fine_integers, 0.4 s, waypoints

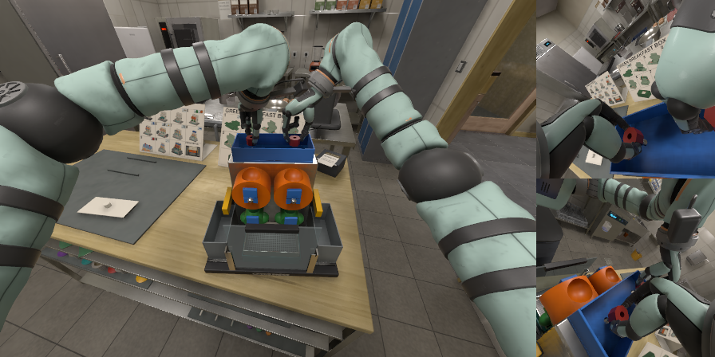R 574 -49 348, 1 1 -100, -22 98 1, 12, tips 13 22 104, 12 56 105, 6 38 52. L 575 60 348, 0 1 -100, -86 -51 -1, 12, tips 12 -21 104, 12 -55 105, 5 -38 52. Base. Camera 156 3 551, 78 3 -63, 3 -100 0
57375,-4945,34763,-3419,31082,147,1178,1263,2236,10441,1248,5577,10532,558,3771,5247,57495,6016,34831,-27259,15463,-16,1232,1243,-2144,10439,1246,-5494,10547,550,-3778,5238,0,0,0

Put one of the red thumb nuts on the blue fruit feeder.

57400,-4984,33205,-3505,31095,154,0,1356,3402,10145,1423,4567,10273,558,3774,5238,57456,5950,33359,-27245,15487,5,0,1335,-3305,10120,1393,-4361,10243,548,-3737,5283,-1,-11,-3
